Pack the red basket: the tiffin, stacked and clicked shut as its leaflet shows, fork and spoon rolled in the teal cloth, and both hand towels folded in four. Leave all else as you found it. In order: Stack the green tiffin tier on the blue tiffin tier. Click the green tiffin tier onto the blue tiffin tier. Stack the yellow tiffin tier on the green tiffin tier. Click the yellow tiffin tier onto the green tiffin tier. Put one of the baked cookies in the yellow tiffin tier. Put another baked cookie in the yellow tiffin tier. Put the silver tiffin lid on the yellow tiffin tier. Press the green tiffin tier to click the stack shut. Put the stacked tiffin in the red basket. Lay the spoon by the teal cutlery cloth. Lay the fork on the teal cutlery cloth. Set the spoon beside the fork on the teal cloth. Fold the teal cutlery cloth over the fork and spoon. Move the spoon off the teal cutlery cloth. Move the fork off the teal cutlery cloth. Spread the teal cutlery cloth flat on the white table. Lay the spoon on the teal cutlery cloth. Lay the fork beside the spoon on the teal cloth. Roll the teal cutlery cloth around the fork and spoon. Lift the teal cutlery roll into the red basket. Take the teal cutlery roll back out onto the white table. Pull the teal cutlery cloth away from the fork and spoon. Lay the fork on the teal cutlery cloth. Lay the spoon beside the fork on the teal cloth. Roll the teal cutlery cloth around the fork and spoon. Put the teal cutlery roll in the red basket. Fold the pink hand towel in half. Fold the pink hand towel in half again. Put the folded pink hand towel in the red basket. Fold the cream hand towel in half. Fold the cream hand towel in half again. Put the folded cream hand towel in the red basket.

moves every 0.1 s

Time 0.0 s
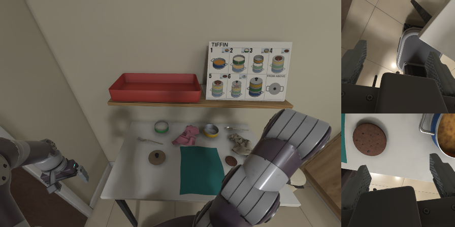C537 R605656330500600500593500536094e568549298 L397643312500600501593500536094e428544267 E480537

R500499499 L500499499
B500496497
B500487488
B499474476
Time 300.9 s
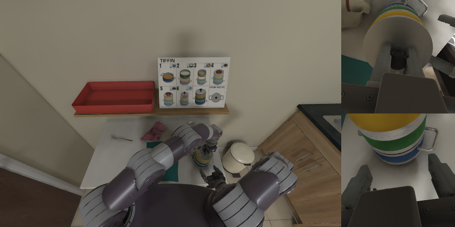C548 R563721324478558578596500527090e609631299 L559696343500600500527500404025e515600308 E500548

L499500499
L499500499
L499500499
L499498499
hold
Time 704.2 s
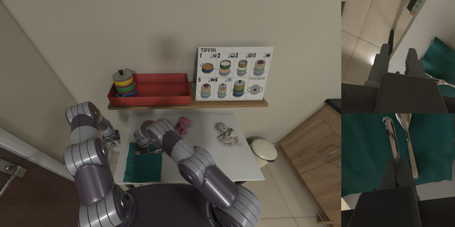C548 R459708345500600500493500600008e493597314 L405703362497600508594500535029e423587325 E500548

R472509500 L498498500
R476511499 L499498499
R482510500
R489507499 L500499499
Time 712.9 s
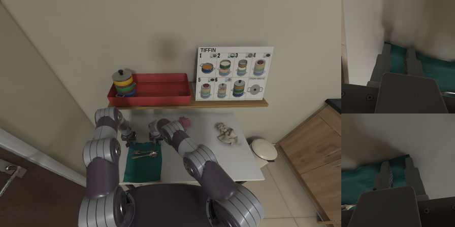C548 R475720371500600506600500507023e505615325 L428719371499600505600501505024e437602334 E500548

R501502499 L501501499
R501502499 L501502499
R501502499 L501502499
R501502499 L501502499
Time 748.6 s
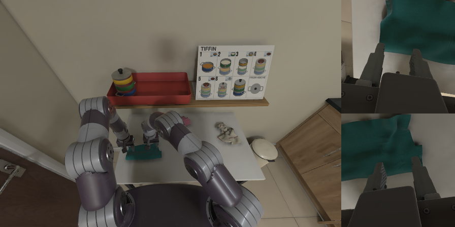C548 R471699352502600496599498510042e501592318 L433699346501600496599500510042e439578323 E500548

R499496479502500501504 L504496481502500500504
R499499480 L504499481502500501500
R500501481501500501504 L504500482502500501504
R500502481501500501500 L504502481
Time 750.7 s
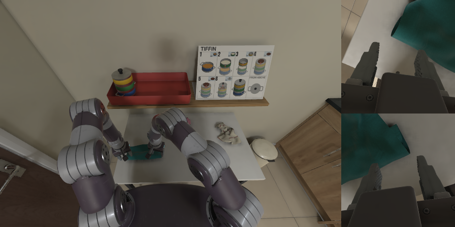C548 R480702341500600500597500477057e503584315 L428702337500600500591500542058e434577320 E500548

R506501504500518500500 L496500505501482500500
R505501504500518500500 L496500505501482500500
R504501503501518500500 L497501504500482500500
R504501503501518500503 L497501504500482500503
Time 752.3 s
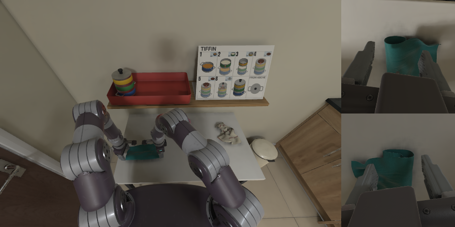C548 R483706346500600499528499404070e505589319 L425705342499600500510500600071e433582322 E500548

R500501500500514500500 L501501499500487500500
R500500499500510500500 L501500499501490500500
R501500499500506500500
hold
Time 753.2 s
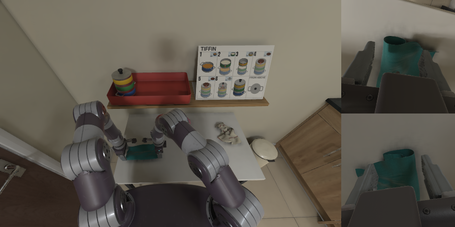C548 R483707346500600500508500400070e505590319 L425706343500600501492499600071e432583322 E500548

R501508499 L501508499
R501510499 L501511499
R502512499 L501512498
R502513498 L501512498
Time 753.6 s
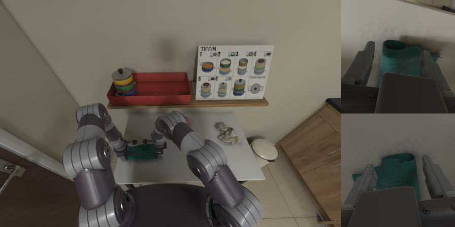C548 R483712346501600499508499400073e504594320 L425711342500600500492500600071e432587324 E500548

R501512499501499501500 L501512499499500500500
R501512499 L501512499499500500497
R502509499 L501510499
R502507499 L501507499
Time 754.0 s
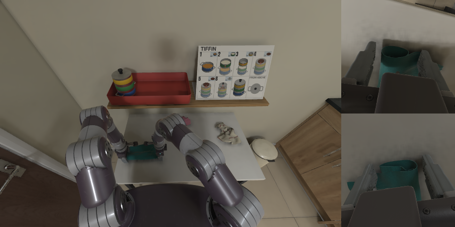C548 R484717346500600500509500400073e504598320 L425716342500600499492501600068e431592325 E500548

hold
hold
hold
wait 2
R500500499 L500500499
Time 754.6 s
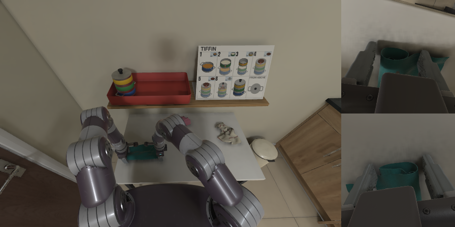C548 R484718346500600500509500400073e504599321 L425717342500600499492501600068e431593325 E500548

hold
R501500499 L501500499
R501500499 L501500499
R501501499 L501500499
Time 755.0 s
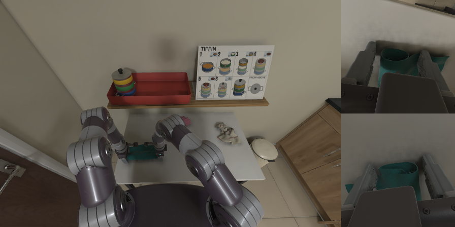C548 R484718346500600500509500400073e504599321 L425718342500600499492501600068e431594325 E500548

R501501499500500500488 L501500499500500500489
hold
hold
hold
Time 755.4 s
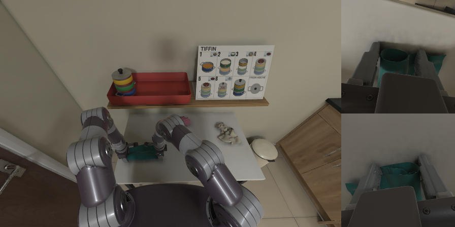C548 R484719346500600500509500400061e504599321 L425718342500600499492501600057e431594325 E500548

R501499499500500500487 L501499499501500500488
hold
hold
R501500500
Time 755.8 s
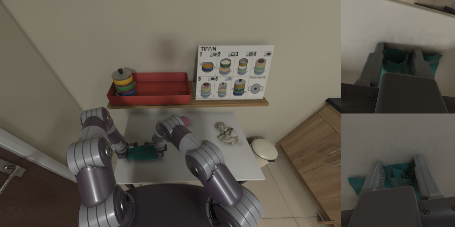C548 R484719346500600500509500400048e504599321 L425718342500600500492500600045e431594325 E500548

L500500499
R501501499
L501500500
L501500500
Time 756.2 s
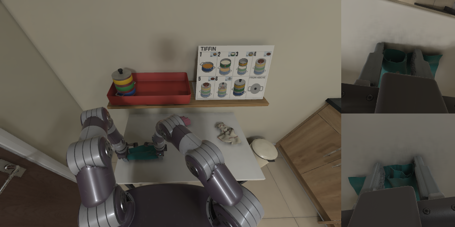C548 R483719346500600500509500400048e504600321 L425718342500600500492500600045e431594326 E500548

R501500499
hold
L501500499
hold
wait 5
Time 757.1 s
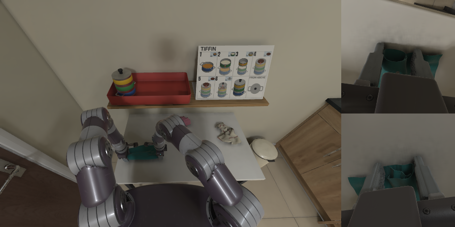C548 R484719346500600500509500400048e504600321 L425718343500600500492500600045e431594326 E500548

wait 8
R501501499
hold
R501500499
hold
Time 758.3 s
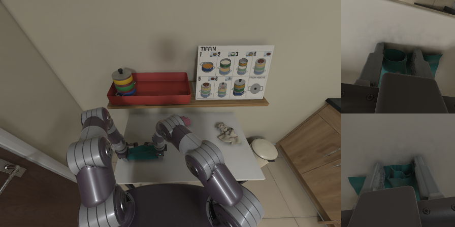C548 R483719346500600500509500400048e503600321 L425718343500600500492500600045e431594326 E500548

hold
hold
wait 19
R501500499500500500490 L501499499499500500490
R501500499500500500490 L501500499499500500490
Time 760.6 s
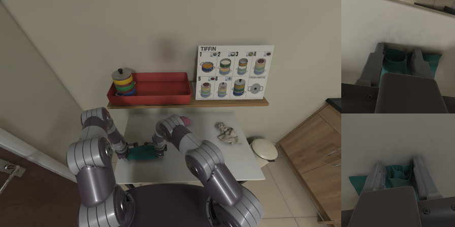C548 R483719346500600500509500400046e504600321 L425718343500600500492500600044e431594326 E500548

R501500498500500500496 L501500499500500500497
hold
hold
R501501499
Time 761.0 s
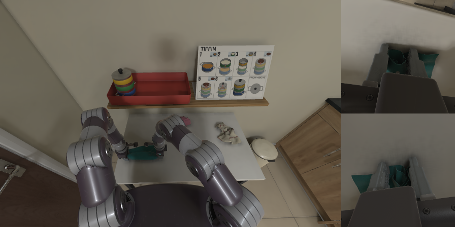C548 R483719346500600501509501400034e503600321 L425718343500600500492500600031e431594326 E500548

R501500499500500500490 L500500499500500501490
R501500499500500500490
R501500499499500500497 L501500499500500500497
hold
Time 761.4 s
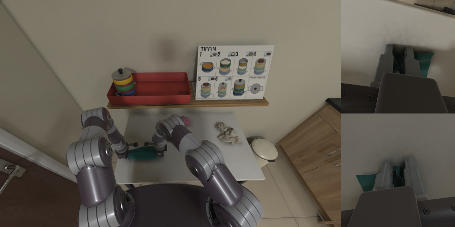C548 R483719346500600500509500400022e503600321 L425718343500600500492500600019e431594326 E500548

hold
R501501499
R501500499500500500490 L501499499500500500494
hold
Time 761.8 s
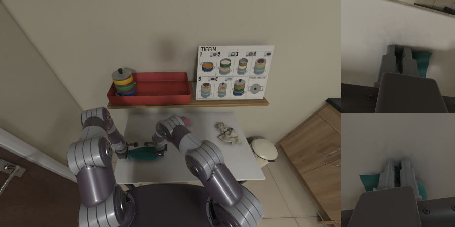C548 R483719346500600500509500400012e504600321 L425718343500600500492500600013e431594326 E500548

L500500499
hold
R501500499500500500494 L501500499500500500494
R501500499500500500494 L501500499500500500494
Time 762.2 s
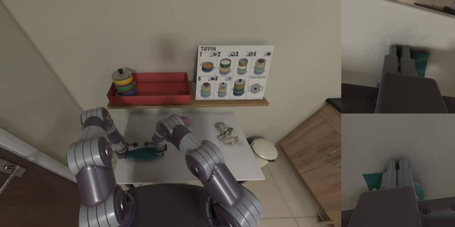C548 R484719346500600500509500400004e504599321 L425718342500600500492500600008e431594326 E500548

hold
hold
hold
R500500499
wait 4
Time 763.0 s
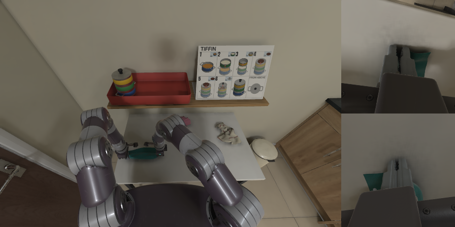C548 R484718346500600500509500400004e504599321 L425718342500600500492500600008e431594326 E500548

hold
hold
R500499499
hold
R500500499
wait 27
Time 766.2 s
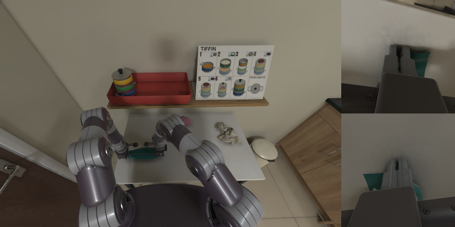C548 R484718346500600500509500400004e504599321 L425718342500600500492500600008e431594326 E500548

hold
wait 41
R500498500 L501498499
R500496500500501500500 L502495499
R500493500 L502492499
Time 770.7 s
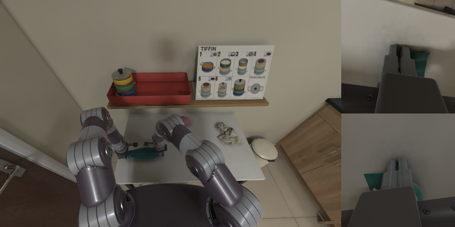C548 R484718346500600500509500400004e504599321 L425718342500600500492500600008e431593325 E500548

R500490499 L502489499
R500488499 L501488499
R500489499 L501488499
R500489499 L501489500
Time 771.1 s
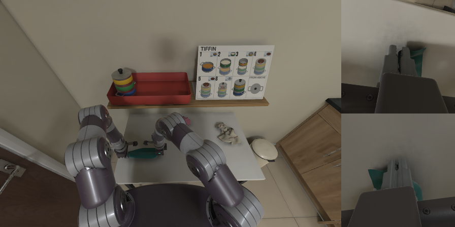C548 R483714346500600500508500400003e504595320 L425713342500600500492500600008e432589324 E500548

R500489500 L501488500
R501488500 L501488500
R501488499 L501488500
R501491498 L501491499
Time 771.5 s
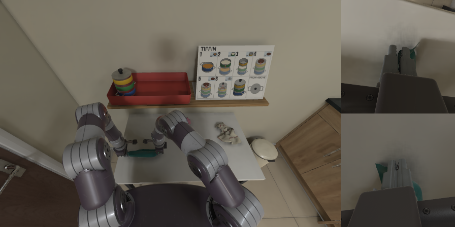C548 R483709346500600500508500400003e505591319 L425709342500600500492500600008e432585323 E500548

R500493499 L501493499
hold
L501498499
hold
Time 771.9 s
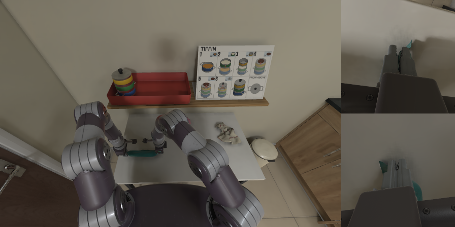C548 R483708346500600500508500400003e505590319 L425707342500600500492500600008e432584323 E500548

hold
R501497499500500500497 L501497499499500501497
R501496499 L501496499
R501495499 L501495500500500500500
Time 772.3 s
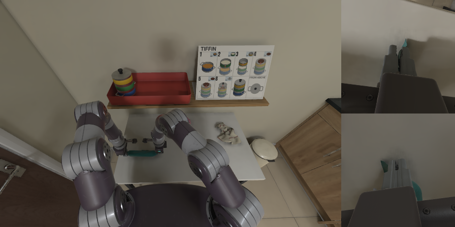C548 R483707346500600500508500400003e505590319 L425707342499600499492501600007e433583323 E500548

R501495499 L501494499
R500494499 L501494499
R500494499 L501495499
L501496499
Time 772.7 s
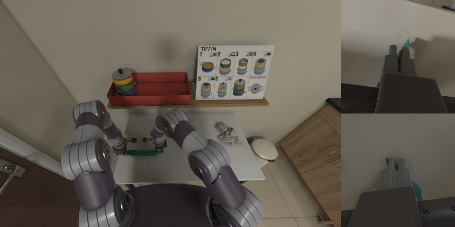C548 R483705346500600500508500400003e505588318 L425705342500600499492500600007e433582322 E500548

hold
hold
hold
R501497499 L501497499
R501492499e500493500 L501492499e500494500
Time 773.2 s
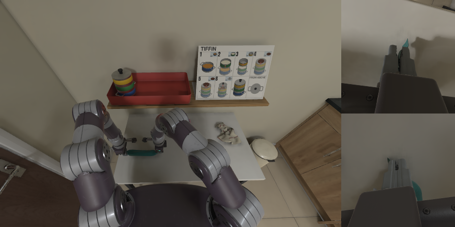C548 R483705346500600500509500400003e505588318 L425704342500600499492501600007e433581322 E500548

R501485499e500486501 L501485499e500487501
R501478500e500480501 L501479500e500481501
R501473499e501476499 L501474499e500476500
R501472499e501475499 L501472499e501474498
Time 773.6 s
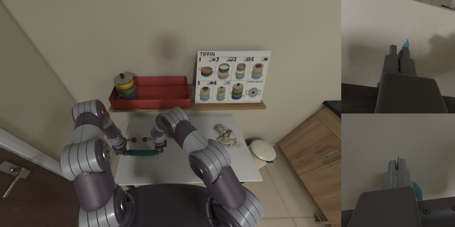C548 R483704346500600500508500400003e505587318 L425704342500600499492501600007e433581322 E500548

R500475499e500477500 L501474499e500476499
R501477499e500478500 L501476499e500478500
R500477500e500478500 L501477499e500479501
R501478499e500479500 L501478500e500479501
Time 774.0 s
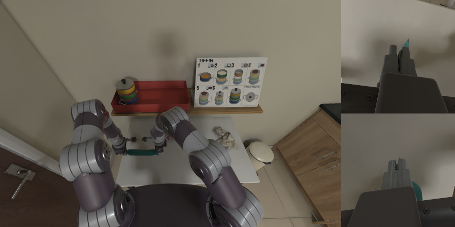C548 R483703346500600500508500400003e505587318 L425703342500600499492501600007e433581321 E500548

R501478499e500479500 L501478499e500480501
R501477499e500479500 L501478499e500479500
R501479499e500480500 L501479499e500481501
R501479499e499481500 L501479499e500481501
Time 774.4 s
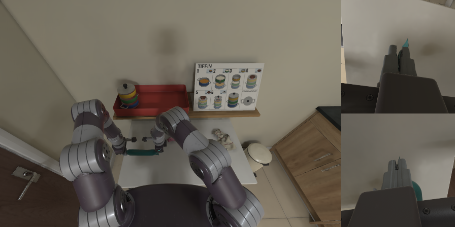C548 R483703346500600500508500400003e505586318 L425703342500600499492501600007e433580321 E500548

R500481499e499482501 L501481499e500482501
R500486499e498487502 L501486499e499487503
hold
hold
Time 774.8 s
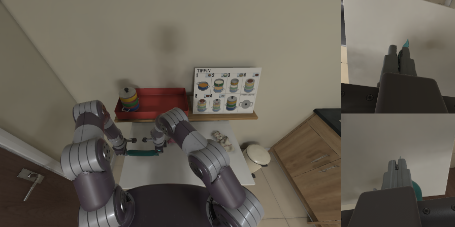C548 R483705346500600500508500400003e505588318 L425705342500600500492500600007e433582322 E500548

hold
hold
hold
hold
hold
R501499499
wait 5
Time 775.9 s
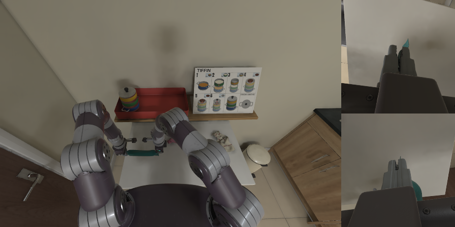C548 R483705346500600500508500400003e505588318 L425705342500600499492501600007e433581322 E500548

R504494499 L504493500
R507488499 L507488500
R511481499 L511481500
R514477499500501500500 L514477500
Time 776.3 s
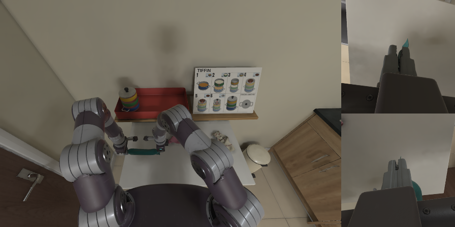C548 R486700346500600500508500400003e507584318 L428699343500600500492500600007e435578321 E500548

R515476499 L515475501
R516476500 L515475502
R515475501501500500500 L515475502501501500500
R515475501 L515475502
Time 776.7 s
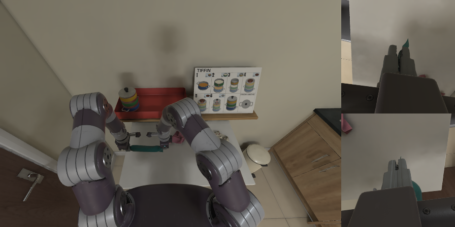C548 R492690347500600501508501400003e512574316 L434689344500600501492499600007e440569317 E500548

R515475501502501500500 L515475502502500500500
R515475501502501500500 L516475503503500500500
R516475501503500500500 L516475503503500500500
R516475502503500500500 L516474504503501500500
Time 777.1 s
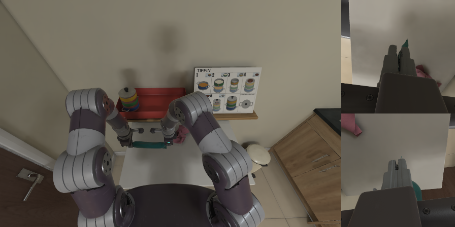C548 R498680348499600505507505400003e518565313 L440679345499600505492495600007e446561312 E500548

R516475503503500500500 L515474504
R516475503503501500500 L515475504502500500500
R515475503503501500500 L515475505503500500500
R515475504503500499500 L515476504503500499500
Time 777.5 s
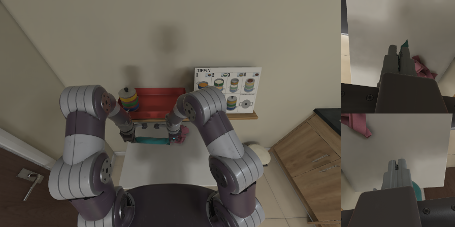C548 R505670350499600509506509401003e524557309 L446669348499600508493492599007e450554306 E500548

R514475504503500499500 L515475505503501499500
R513475504503500500500 L514475505503501500500
R513475504502501500500 L513475505503500500500
R513475505503501500500 L512475506503500500500
